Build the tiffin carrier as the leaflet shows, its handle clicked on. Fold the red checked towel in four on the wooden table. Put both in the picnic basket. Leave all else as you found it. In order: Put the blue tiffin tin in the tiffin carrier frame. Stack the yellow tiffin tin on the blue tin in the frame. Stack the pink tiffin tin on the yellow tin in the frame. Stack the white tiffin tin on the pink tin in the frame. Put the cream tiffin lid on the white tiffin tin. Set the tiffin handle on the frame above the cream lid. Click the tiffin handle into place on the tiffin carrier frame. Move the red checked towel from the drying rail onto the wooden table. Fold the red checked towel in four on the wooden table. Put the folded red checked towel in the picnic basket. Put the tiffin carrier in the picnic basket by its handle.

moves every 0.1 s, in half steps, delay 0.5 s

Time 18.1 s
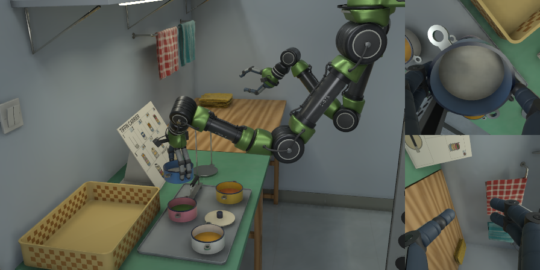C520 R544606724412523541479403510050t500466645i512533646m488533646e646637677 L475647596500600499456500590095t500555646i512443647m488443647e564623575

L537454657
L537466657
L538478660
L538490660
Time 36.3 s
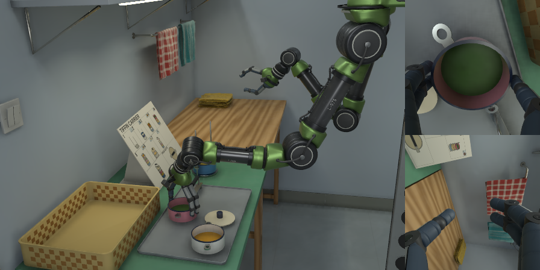C520 R544606724412523541479403510050t500466645i512533646m488533646e646637677 L476686588501600500430501572108t500564646i512439647m488438647e574629571

Lt500477499i500523500m500521500
Lm500522500
hold
L502488501m500521500
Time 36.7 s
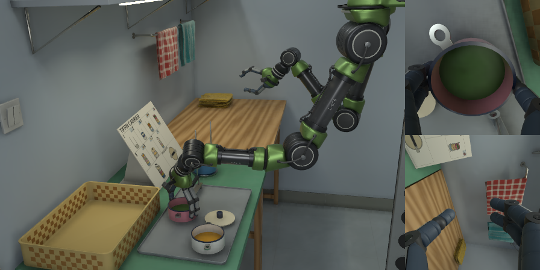C520 R544606724412523541479403510050t500466645i512533646m488533646e646637677 L476686588500600500430500572096t500556647i512442648m488442648e575629571

L502470501
L502440501
L502408501500502500500
L505384515
L508372536500504500500
L515378569498508499500
L520392598499510497500
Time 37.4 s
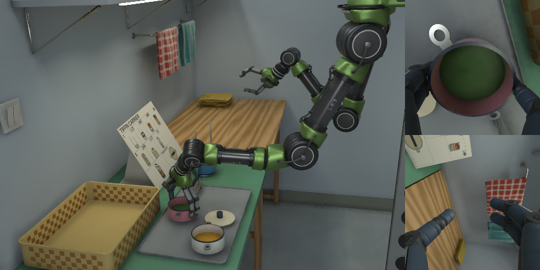C520 R544606724412523541479403510050t500466645i512533646m488533646e646637677 L476684589500600500430500572096t500557646i512444647m488444647e575629571

L527404622501512498500
L530412631501514498500
L531412634500514500500
L531414634500514500500
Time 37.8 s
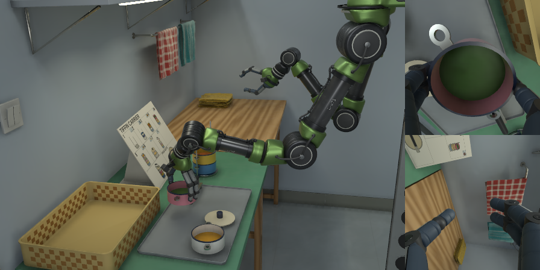C520 R544606724412523541479403510050t500466645i512533646m488533646e646637677 L476666592499600500431499573096t500557646i512444647m488443647e573628573

L531416634500514500500
L530418635500514500500
L530428638502514501500
L533446645502514501500
